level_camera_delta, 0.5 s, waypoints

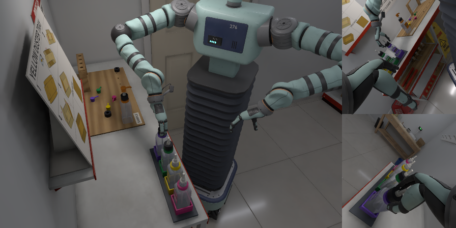R -28 710 734, -1 100 0, 26 1 -97, 41, tips 13 12 105, 18 66 105, 4 66 105. L 303 697 727, 0 100 0, 100 0 4, 81, tips 13 10 103, 18 -89 104, 3 -90 105. Base. Camera 879, 1 65 76, 100 -1 0

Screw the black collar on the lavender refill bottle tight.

R500499498500411499501t500501500i500500500m500500500 L500500500 B500500500
